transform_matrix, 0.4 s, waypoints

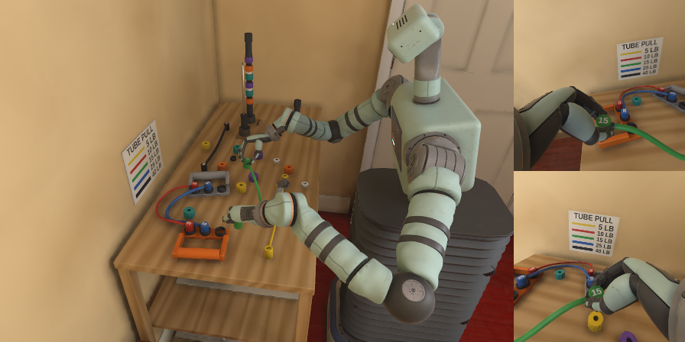R 582 -48 141, 23 60 -77, 97 -22 11, 17, tips 12 22 105, 19 50 106, 3 54 105. L 540 270 154, 26 -57 -78, -95 -27 -13, 18, tips 12 -22 104, 17 -52 105, 4 -54 105. Base. Camera 362 967 773, 15 -82 -55, -98 -17 -1
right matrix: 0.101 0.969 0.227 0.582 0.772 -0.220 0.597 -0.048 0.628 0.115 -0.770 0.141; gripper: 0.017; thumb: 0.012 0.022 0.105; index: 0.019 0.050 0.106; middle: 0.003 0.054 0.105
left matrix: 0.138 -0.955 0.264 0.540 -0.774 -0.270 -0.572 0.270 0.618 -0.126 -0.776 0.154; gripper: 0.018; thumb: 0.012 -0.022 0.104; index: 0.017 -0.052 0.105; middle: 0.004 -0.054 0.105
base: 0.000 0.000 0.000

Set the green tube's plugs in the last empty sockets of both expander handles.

right matrix: -0.125 0.983 0.138 0.635 0.780 0.012 0.625 -0.077 0.613 0.185 -0.768 0.154; gripper: 0.002; thumb: 0.014 0.045 0.097; index: 0.017 0.035 0.100; middle: 0.004 0.049 0.103
left matrix: -0.020 -0.972 0.235 0.568 -0.795 -0.127 -0.593 0.245 0.607 -0.199 -0.770 0.159; gripper: 0.003; thumb: 0.015 -0.042 0.098; index: 0.017 -0.038 0.100; middle: 0.004 -0.048 0.102
